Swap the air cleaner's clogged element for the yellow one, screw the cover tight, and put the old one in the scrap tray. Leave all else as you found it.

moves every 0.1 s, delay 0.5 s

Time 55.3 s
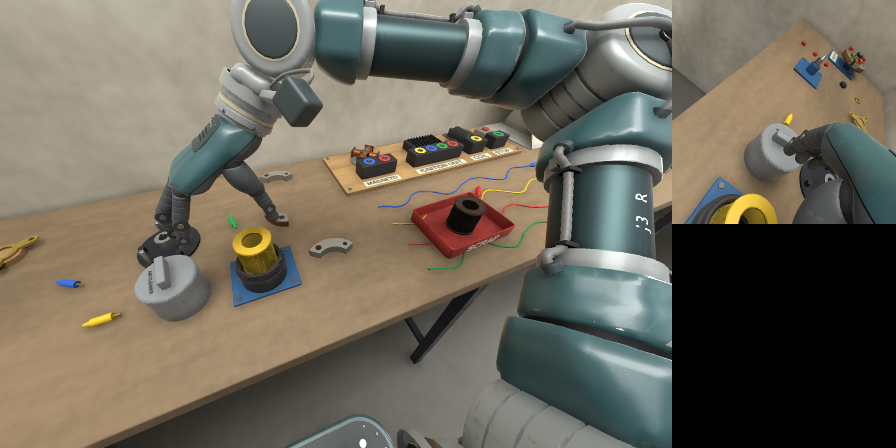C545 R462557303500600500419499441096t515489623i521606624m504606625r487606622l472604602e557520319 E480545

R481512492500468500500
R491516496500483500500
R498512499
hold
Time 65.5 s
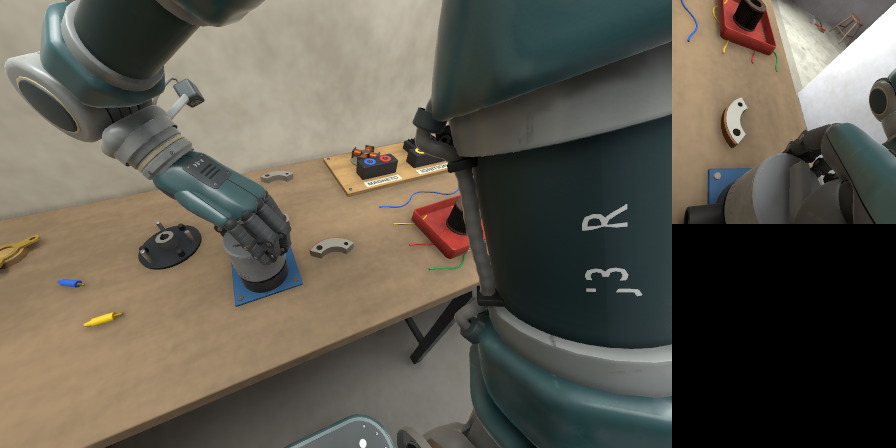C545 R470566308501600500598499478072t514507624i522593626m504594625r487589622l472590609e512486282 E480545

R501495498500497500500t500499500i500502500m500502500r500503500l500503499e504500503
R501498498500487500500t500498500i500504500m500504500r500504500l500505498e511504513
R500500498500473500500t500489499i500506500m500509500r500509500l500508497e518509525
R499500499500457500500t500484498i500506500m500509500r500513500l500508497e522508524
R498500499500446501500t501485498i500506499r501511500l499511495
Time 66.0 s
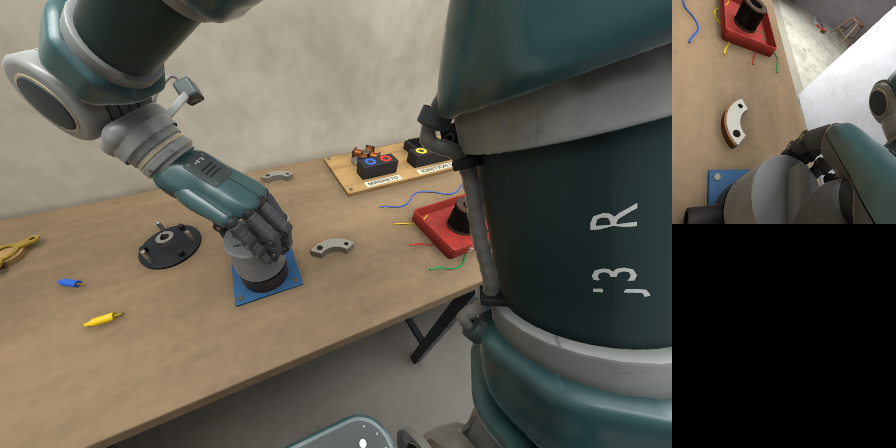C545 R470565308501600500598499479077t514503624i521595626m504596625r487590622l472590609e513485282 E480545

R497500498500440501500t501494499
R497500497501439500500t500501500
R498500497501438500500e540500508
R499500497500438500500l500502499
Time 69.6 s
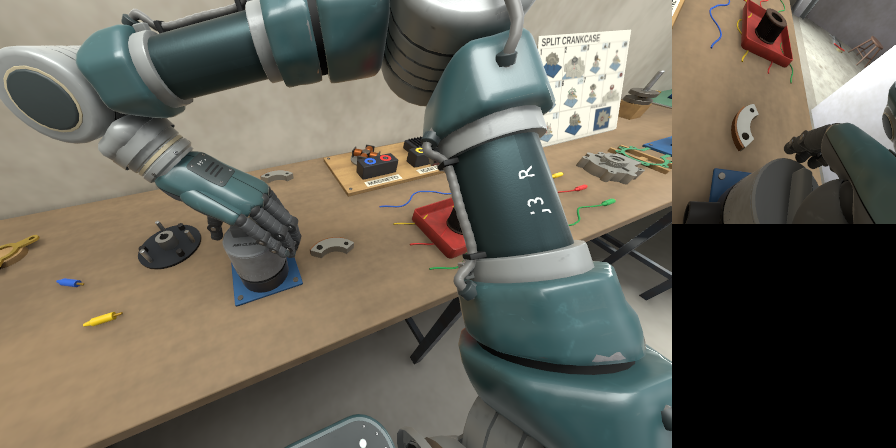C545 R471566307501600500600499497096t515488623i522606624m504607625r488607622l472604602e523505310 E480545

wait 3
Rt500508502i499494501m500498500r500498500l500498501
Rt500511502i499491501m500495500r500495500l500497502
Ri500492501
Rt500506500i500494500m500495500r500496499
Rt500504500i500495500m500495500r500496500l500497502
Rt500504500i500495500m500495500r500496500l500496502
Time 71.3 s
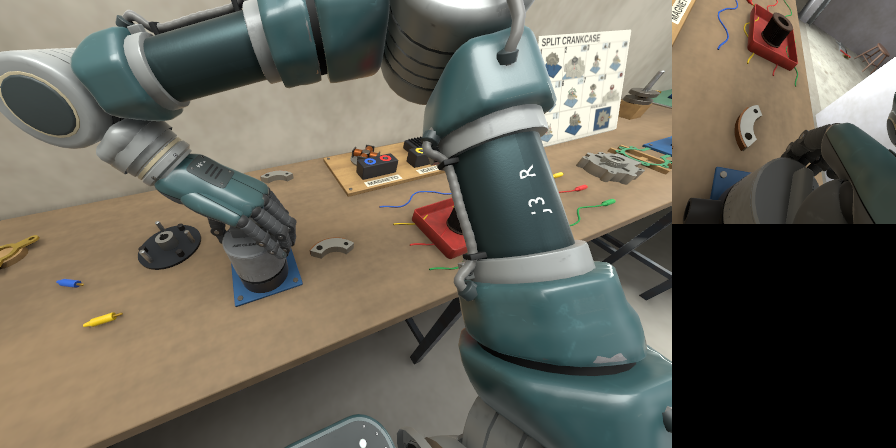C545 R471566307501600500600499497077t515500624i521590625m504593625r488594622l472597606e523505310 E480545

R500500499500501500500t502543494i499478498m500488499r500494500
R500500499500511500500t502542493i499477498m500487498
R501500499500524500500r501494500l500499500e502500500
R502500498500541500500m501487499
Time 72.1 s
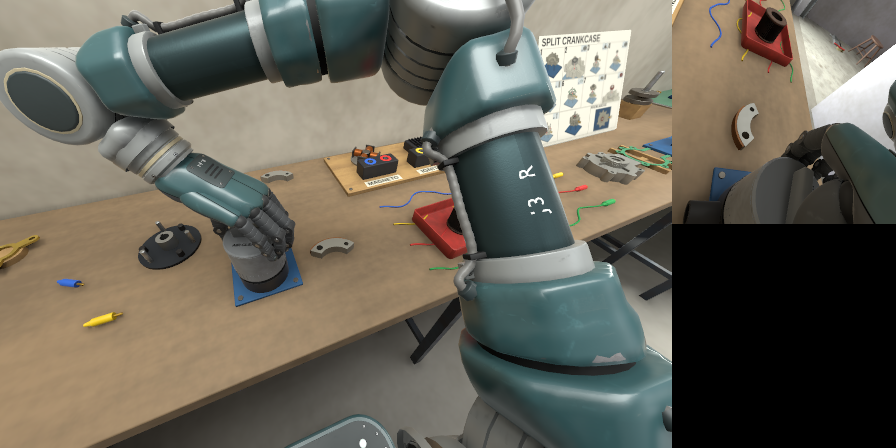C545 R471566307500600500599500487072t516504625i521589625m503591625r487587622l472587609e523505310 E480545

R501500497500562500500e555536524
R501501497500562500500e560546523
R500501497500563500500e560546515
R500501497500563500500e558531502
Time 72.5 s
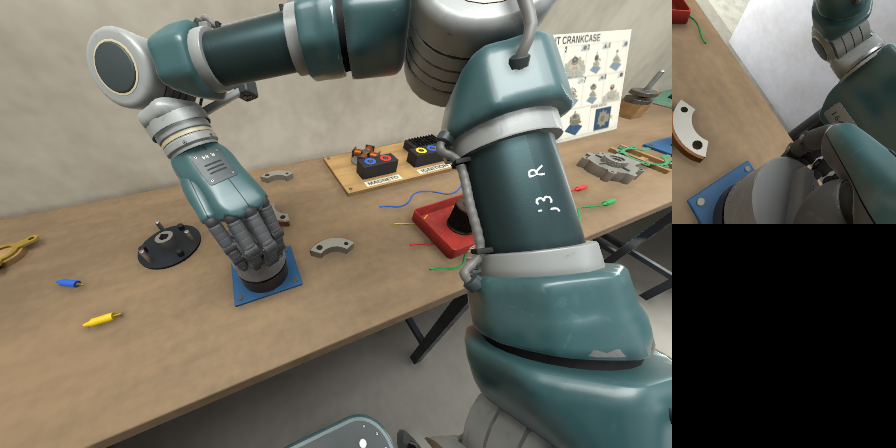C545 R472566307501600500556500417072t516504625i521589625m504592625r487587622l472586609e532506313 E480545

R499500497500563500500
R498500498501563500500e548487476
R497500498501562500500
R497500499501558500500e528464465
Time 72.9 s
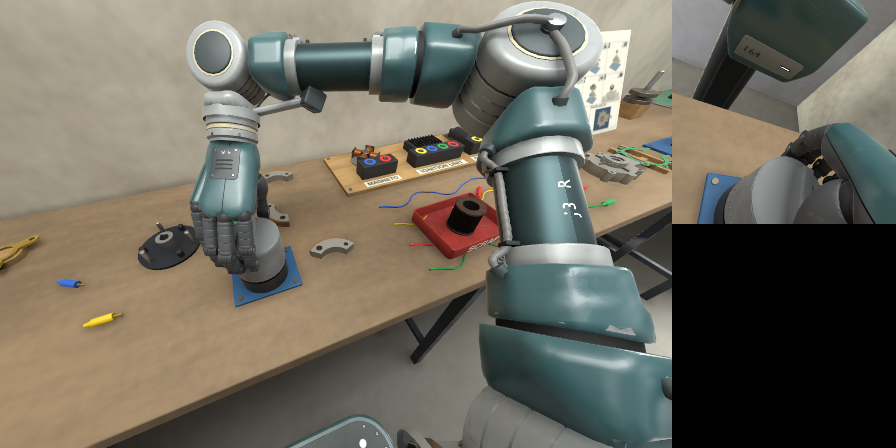C545 R472567305500600500474500403072t515504625i521590625m504592625r487587622l472586609e554522321 E480545

R497500499501553500500t500540493i499475498
R497500499501550500500e501446456
R497500499501549500500
R497500500501549500500
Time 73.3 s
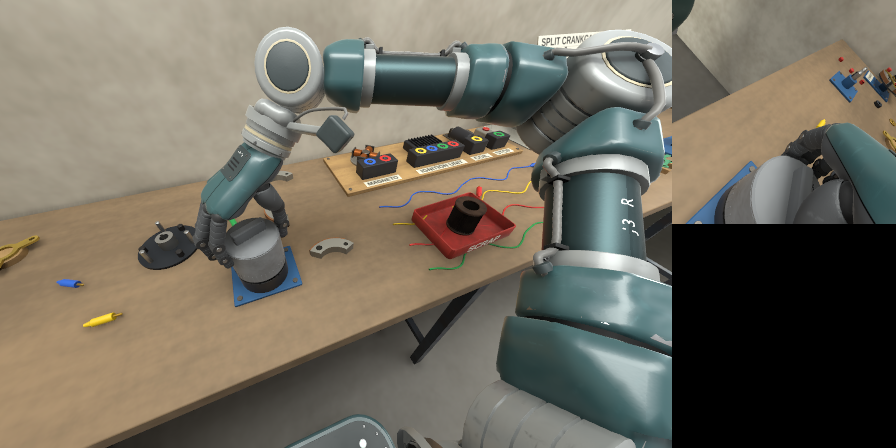C545 R471566304500600499410500457072t516504625i522590625m504592625r487587622l472586609e572519313 E480545

R497500500501549499500e459439435
R497500500500551499500
R497500501500554499500e450467458
R498500502500558500500t499540493e454488493
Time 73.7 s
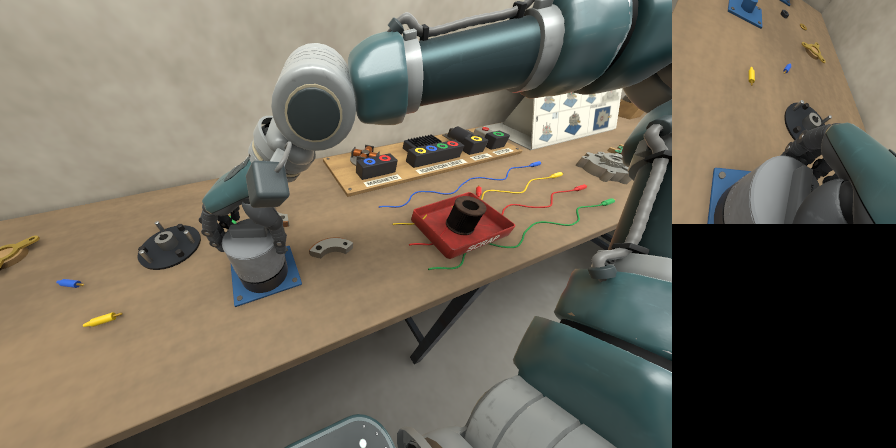C545 R470567304499600499404499526072t517504625i522590625m504592625r487587622l472586609e574499297 E480545

R498500503500561500500e455501520
R499500503500563500500e452510534
R500500502500563500500e453520544
R501500502499563500500e455524542
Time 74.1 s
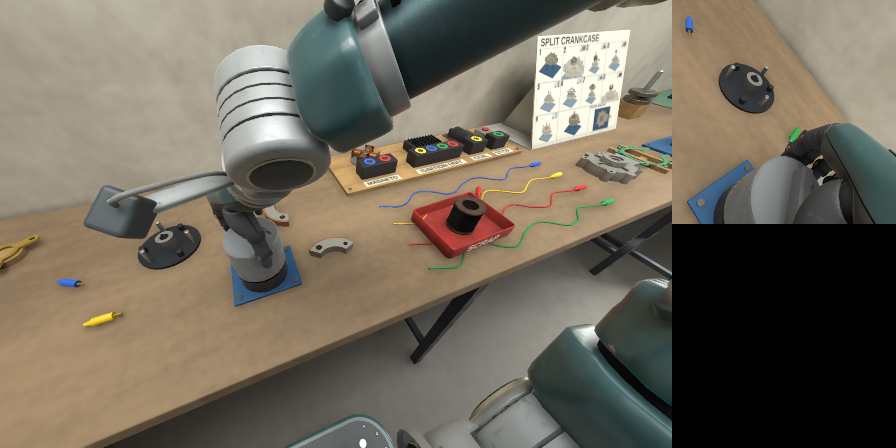C545 R469567305500600500443500582072t516504625i522590625m504592625r487587622l472586609e556479274 E480545

R502500501499563500500
R502500500499562499500
R502500500499562499500
R503500500499562500500
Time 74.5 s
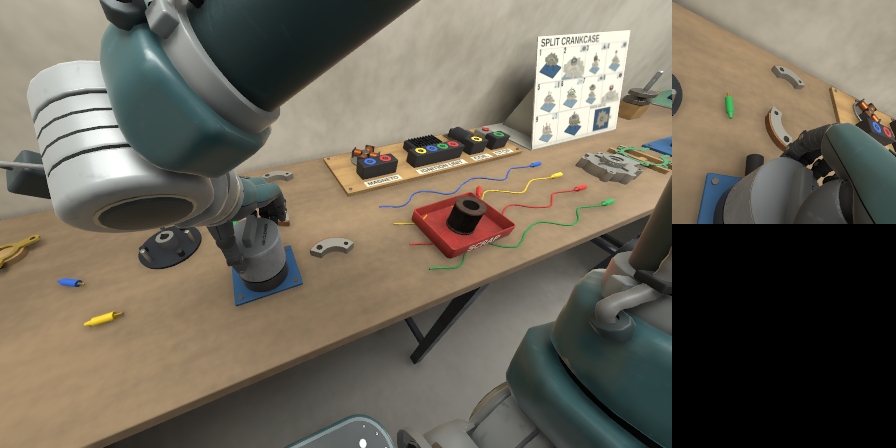C545 R469567307500600501525499597072t515503624i522589625m504591625r487586622l472586609e538482284 E480545

R503500499499557500500e479504497
R502500498499545500500e478495480
R500499498500529500500e480492473
R500499498501514500500
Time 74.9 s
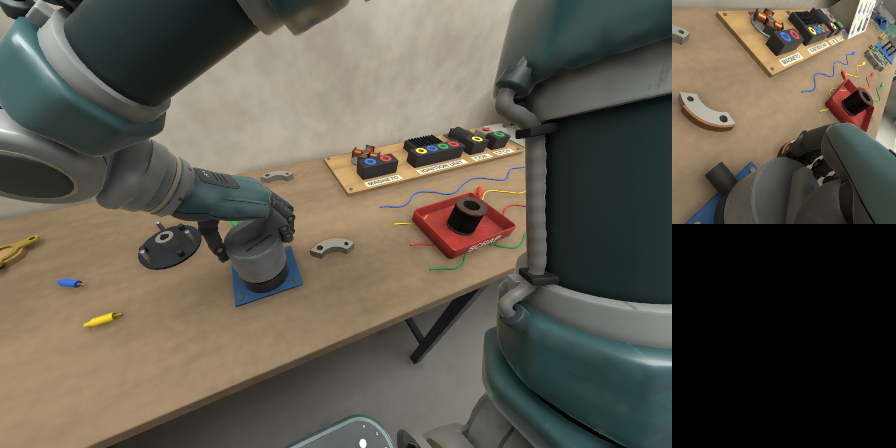C545 R470567307501600501590499544072t515503624i522588625m504591625r487586622l472586609e522487289 E480545

hold
hold
R499498498t501534496i498482499m500490499r501495500
R499497498499499500500t500513500i499493500m500496500r500498500
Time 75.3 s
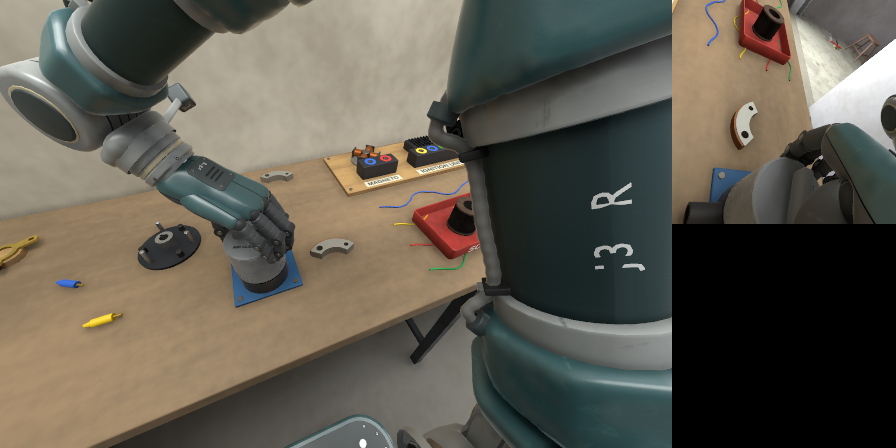C545 R471567307501600500598499481072t515503624i522588625m504591625r487586622l472586609e513486283 E480545

Rt500499500i500501500m500501500r500501500
R499496498500499500500t499499500m500501500r500501500l500502500
R499495498t499499500i500501500m500501500r500502500l500501500
R499496498500496500500t499498500i500501500m500502500r500503500l500502500
R499498499500486500500t500495500i500505500m500505500r500506500l500506498e510503513
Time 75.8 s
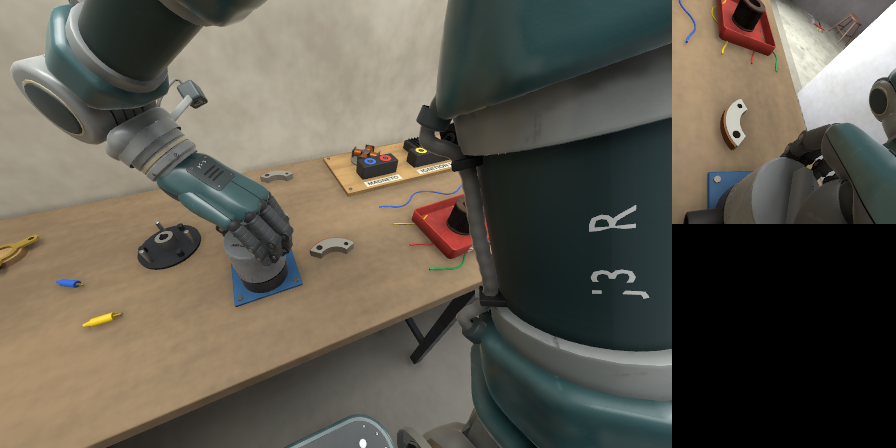C545 R471567307501600500597499478072t515503624i522589625m504591625r487586622l472586609e512485282 E480545

R499500499500473500500t500491500i499511500m500510500r500513500l500513495e519508526
R499501499500458501500t500489499i499513499m500511500r500512500l500512495e523508526
R498501499500446501500r500509499l500510495
R498499497501440501500r500506499
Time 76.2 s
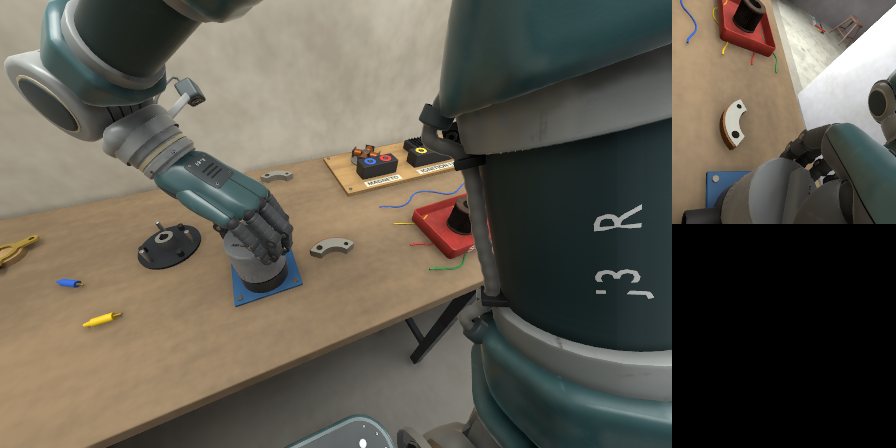C545 R471566307501600500598499478077t515500624i522591625m504593626r487588622l472588609e512485282 E480545

R498499497501439500500
R498500498501439500500e540500509
R498501498500438500500t501500500
R499500497500438501500e554512518
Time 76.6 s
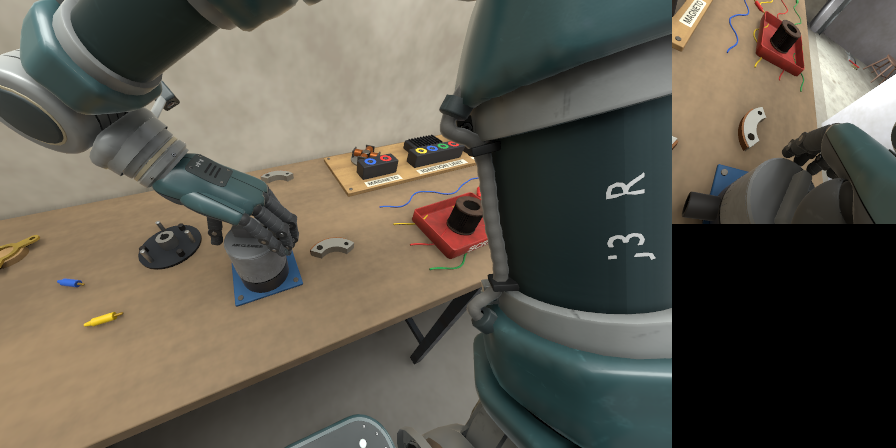C545 R470566307500600500598500522096t515489623i521605625m504605626r487602622l472601604e521487290 E480545

R500500497500439501500
R500500497501439501500
R501501497501439500500e562540525
R501501498500441500500
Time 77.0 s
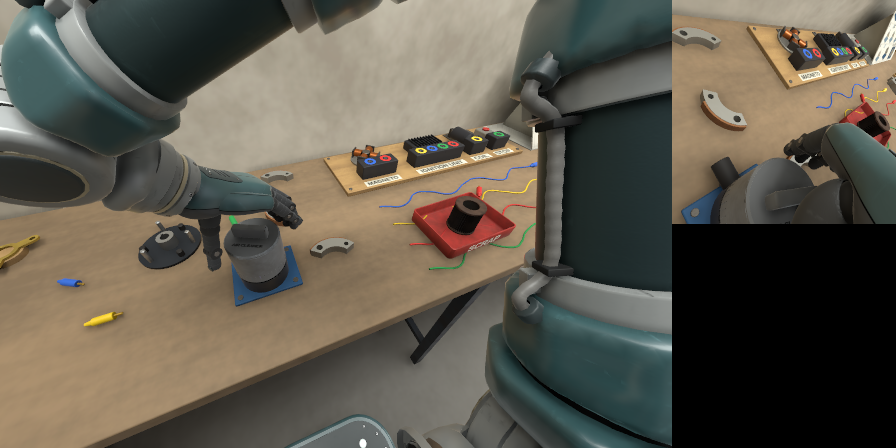C545 R469566307500600500547500588096t514487623i521604625m504606626r487606621l472605602e536487293 E480545

R501500498500444500500
R502501499499447500500e538546517
R502501499499449500500
R501501499499451500500
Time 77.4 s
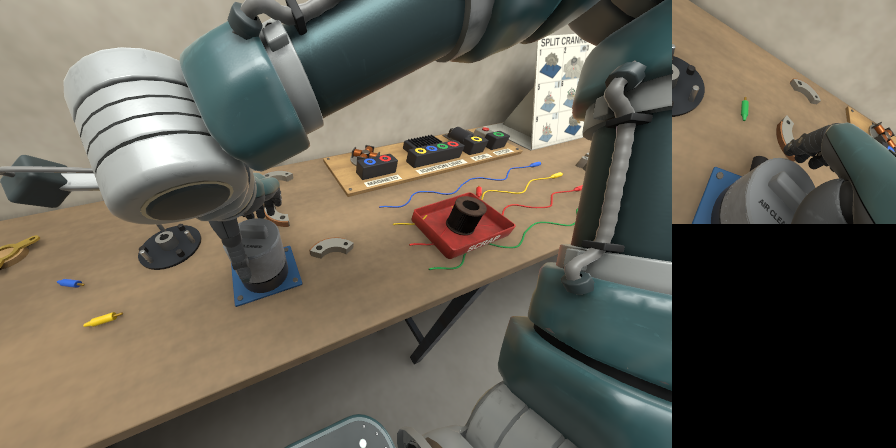C545 R469566305499600500464499593096t515487623i521604625m504606626r487606621l472605602e560499303 E480545

R501501499499451500500
R501501500499450500500
R502501500500447501500e485531520
R502501500500444501500
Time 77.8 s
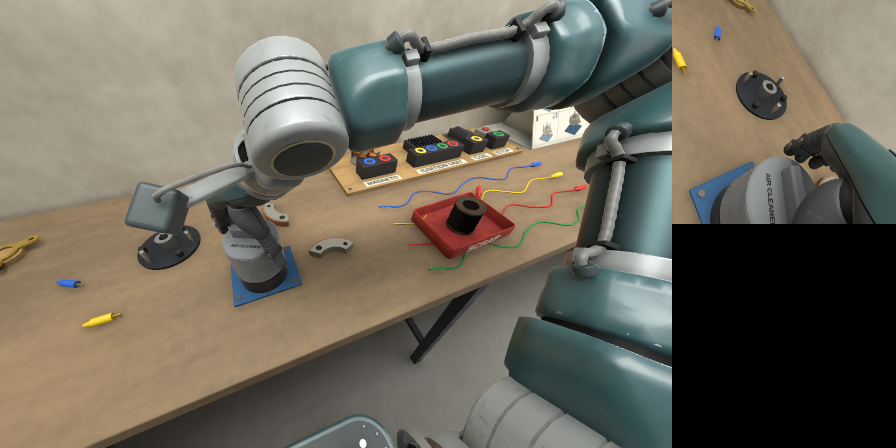C545 R470566305500600500409500542096t515487623i521604625m504606626r487606621l472605602e575516310 E480545

R501500500500441500500
R500501500500438500500e451519521
R500501501500437500500
R500500501500437500500e444507512
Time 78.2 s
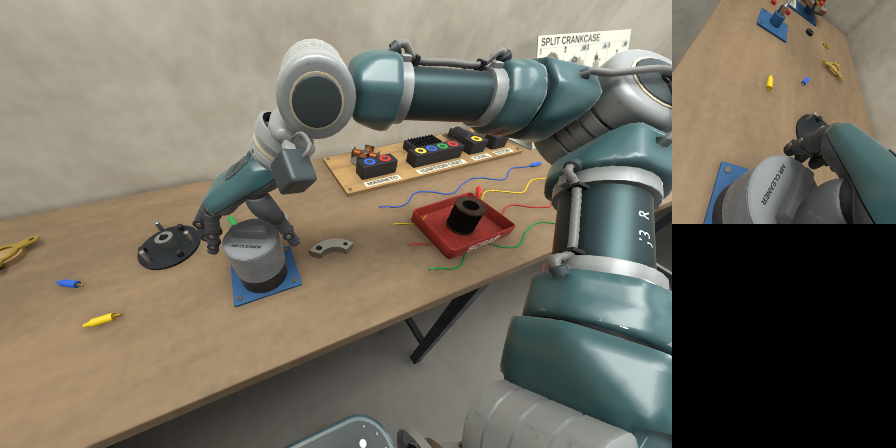C545 R470566305500600500403500475096t515487623i521604625m504606626r487606621l472605602e573531318 E480545

R500500501500438500500e444497506
R499500501501438499500e445495502
R498500501501439499500e453475493
R497500500501442499500e463442479
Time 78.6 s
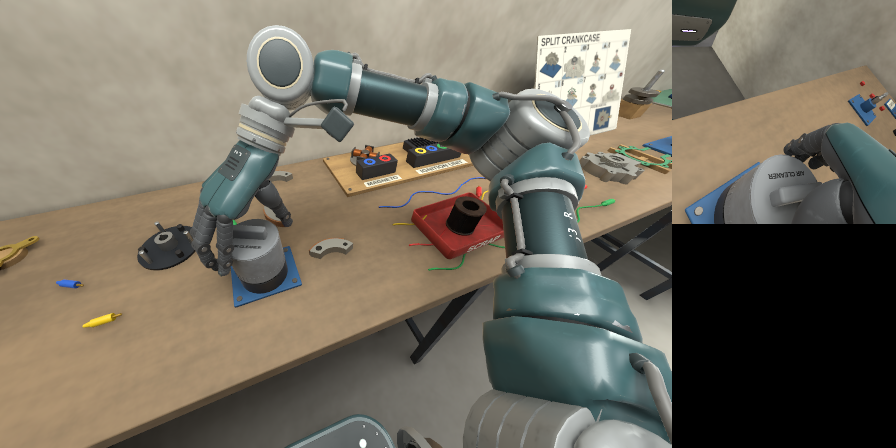C545 R471567305499600499452499412096t515487623i521604625m504606626r487606621l472605602e556538326 E480545

R498499500502444500500e470421465
R498499500502442501500e473428460
R498500500501444500500e478451466
R498500500500454499500e485472478
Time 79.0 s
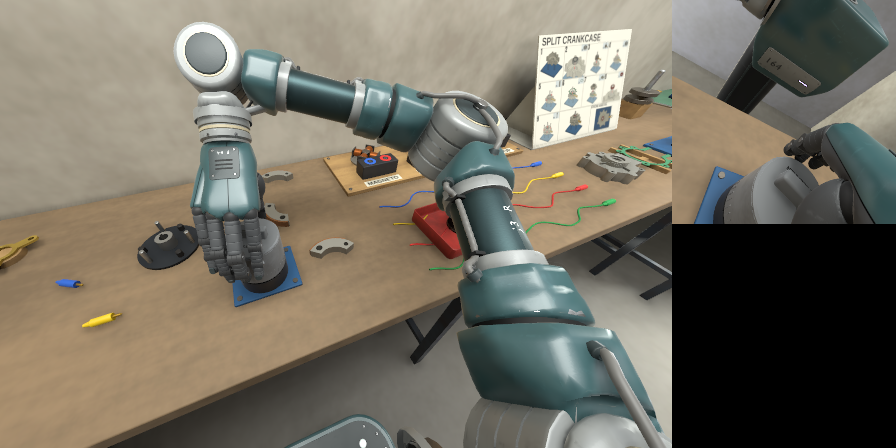C545 R472567306499600498535499406096t515487623i521604625m504606626r487606621l472605602e535536327 E480545

R498500500500468499500
R499500499500484500500e498495496
hold
hold
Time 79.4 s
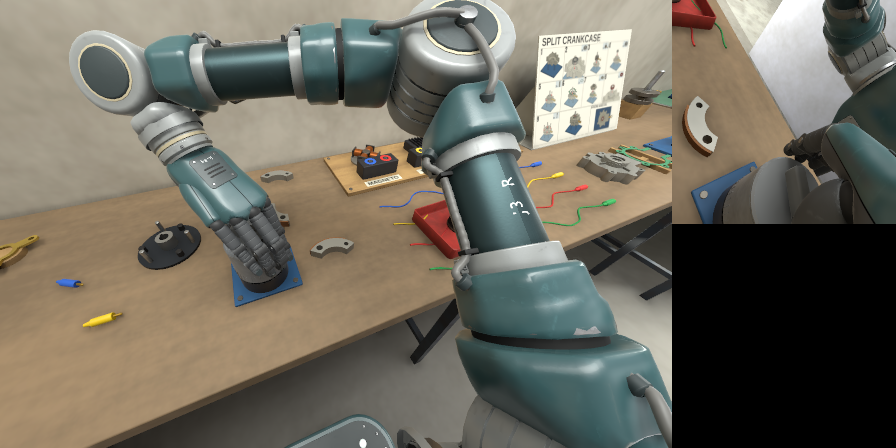C545 R471567307500600500592500460096t515487623i521604625m504606626r487606621l472605602e525509313 E480545

R499499499500500500500
hold
hold
hold
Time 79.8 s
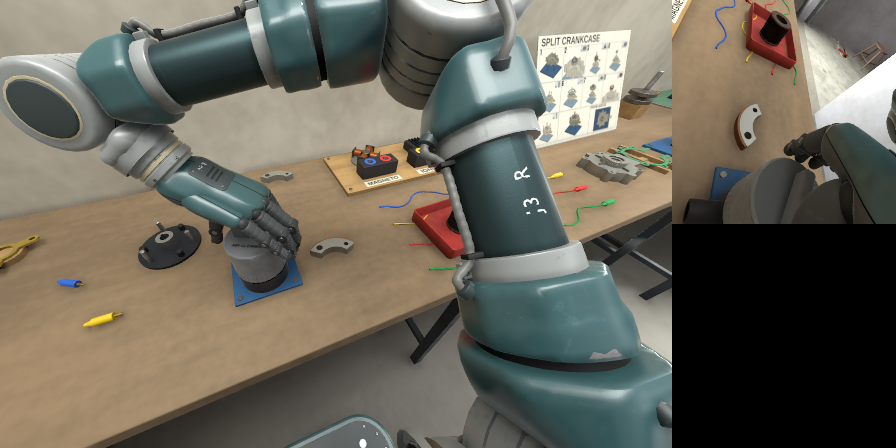C545 R471567307501600500600499497096t515487623i521604625m504606626r487606621l472605602e523505310 E480545

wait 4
Rt500507502i500498501m500498500r500497500l500498501
Rt500510502i500495501m500495500r500494500l500496502
Rr500494500
Rt500505500i500495500m500496500r500494500l500499501
Rt500503500i500496500m500496500r500494500
Rt500503500i500496500m500496500r500494500
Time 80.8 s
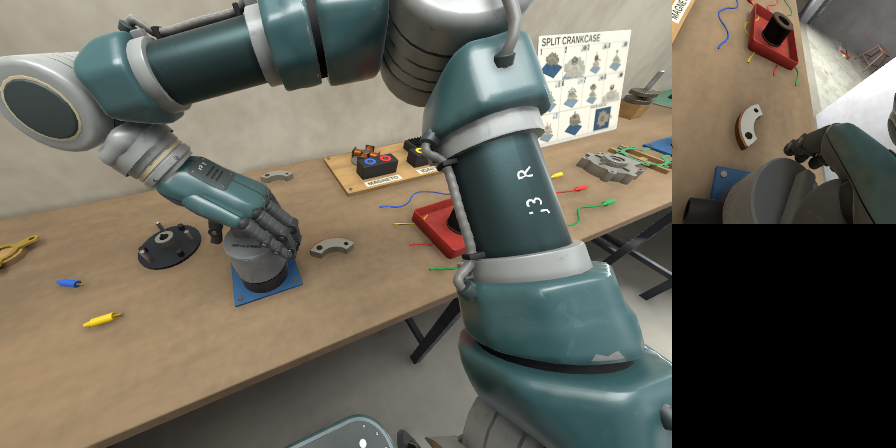C545 R471567307501600500600499497096t515488623i521604625m504606626r487606621l472604602e523505310 E480545

Rt500503500i500496500m500496500r500494500l500497501
Rt499503500m500496500r500494500l500497502
Rt499499500i500497500m500496500r500494500l500499501
Ri500497500m500495500r500494500l500501500
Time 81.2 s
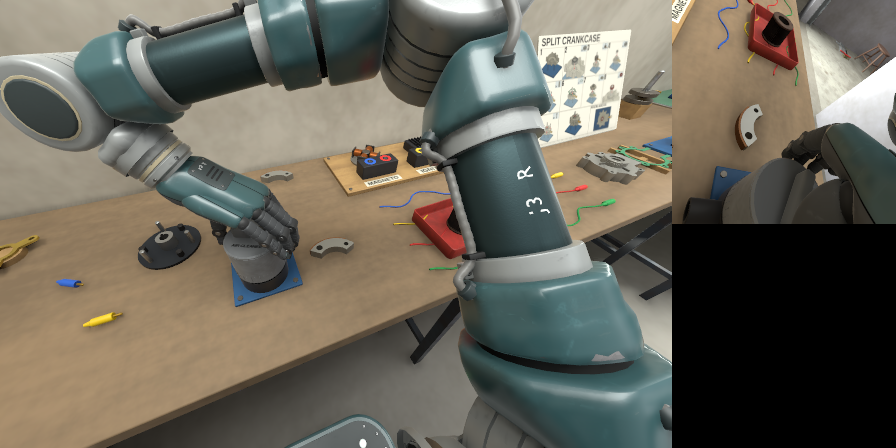C545 R471567307501600500600499497085t515499625i521596626m504600626r487597621l472601604e523505310 E480545

Ri500497500m500495500r500494500l500498501
Rt500499500i500497500m500495500r500495500l500496502
Rt500504501i500499500m500499500r500501500l500495502
Rt501520500i500491500m500496499l501492503
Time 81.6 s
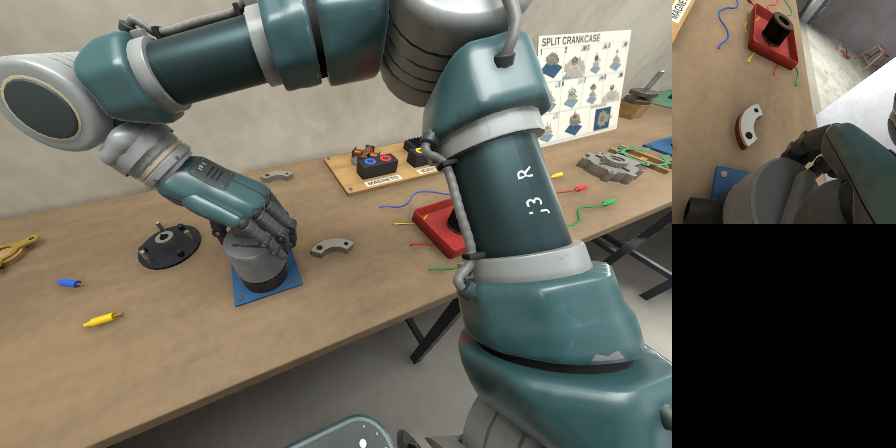C545 R471567307501600500600499497078t515500625i521592626m504594626r487589621l472599605e523505310 E480545

Rt502536498i500483500m500491499
Rt502541495i499479499m500488499r501497500
R500500498500501500500i499477498m500486498r501494500l500498500
R501500498500511500500l500498500
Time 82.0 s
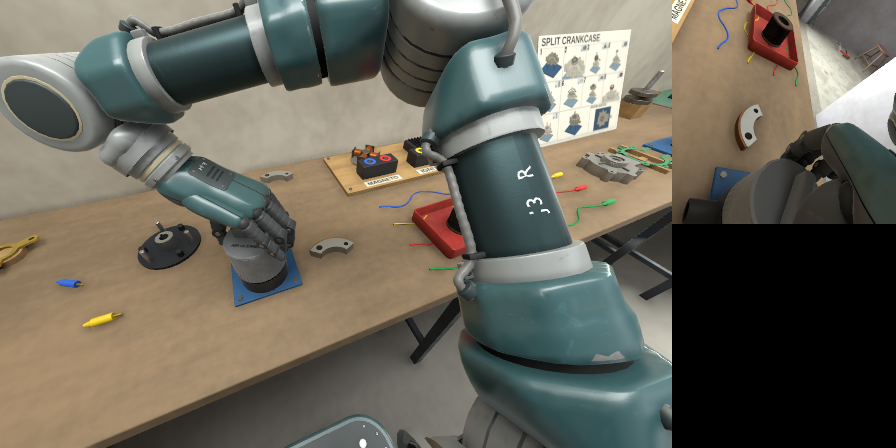C545 R471567307501600500600499497077t515499625i521590626m504591626r487585621l472595607e523505310 E480545

R501500498500524500500r500494500e502500501
R501500498500541500500t501540494r500495500
R502500498500553500500
R502500498500559500500
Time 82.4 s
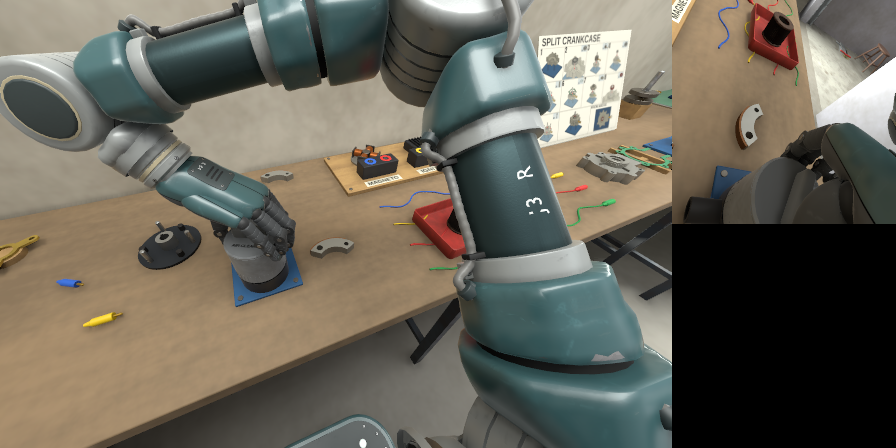C545 R471567307501600500600499497072t516503625i521589626m504591625r487586621l473588609e523505310 E480545

R501500497500561499500e532510511
R501500497500561499500e543523518
R501501497500562500500t500539495r501496500e553538524
R500501497500562500500e558546522
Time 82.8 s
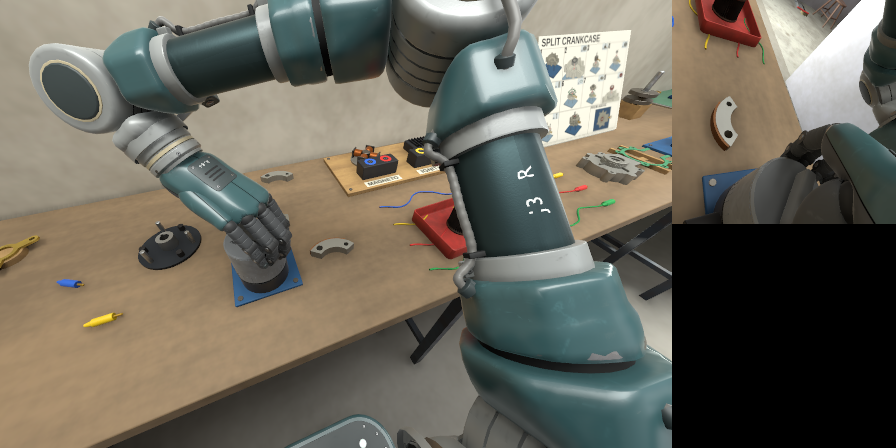C545 R471567307500600500586500449072t516503625i522589626m504590625r487585621l473587609e526506312 E480545

R500501497500562500500e558547515
R499501498500562500500m501486499r501494500e556532503
R498501498500562500500
R498501499501562500500e548488478
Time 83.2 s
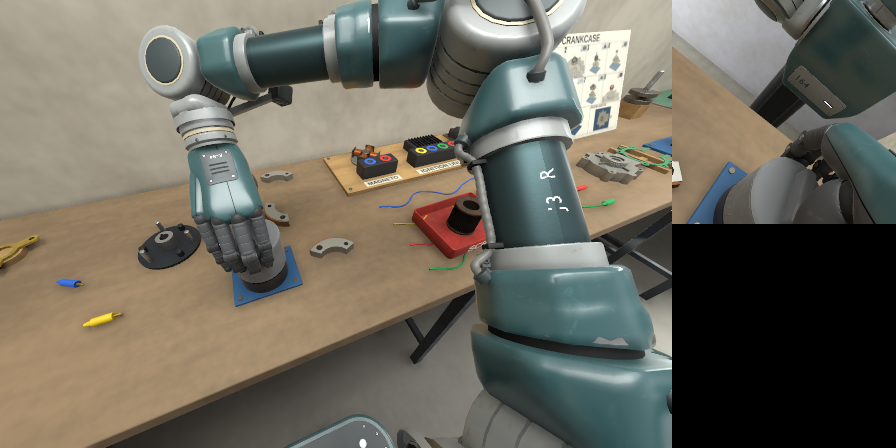C545 R472567306500600500519500402072t516503625i521589625m504591625r487585621l473587609e542514318 E480545

R498501499501561500500
R498500500501557500500e530467467
R498500500501553500500
R498500500501550500500e505451461
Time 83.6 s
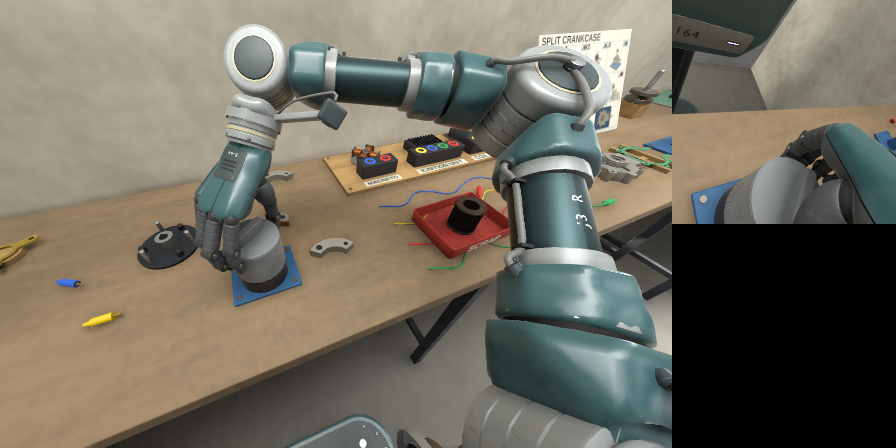C545 R471567304500600499438499421072t515503625i522589625m504591625r487586622l473587609e564526320 E480545

R498500500501548500500
R498500500501547499500e479440450
R498500501502548499500
R498500501501549499500
